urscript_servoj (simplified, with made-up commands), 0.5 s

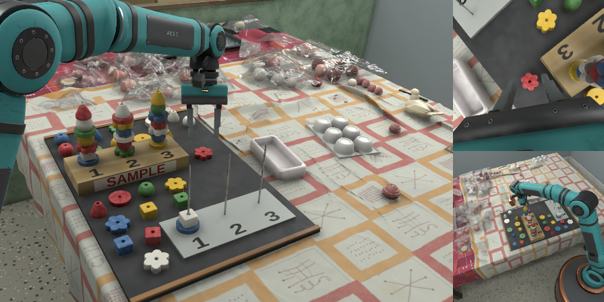R joints -42 22 86 -11 88 -33, 646 462 80, -8 -33 -94, -97 23 0, 53. Camera 337 -487 636, 31 80 -52, 94 -33 7
servoj([-0.7272, 0.3891, 1.4969, -0.1997, 1.5400, -0.5760])
rq_move(132)

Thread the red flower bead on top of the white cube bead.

servoj([-0.7305, 0.4120, 1.4919, -0.1940, 1.5282, -0.5539])
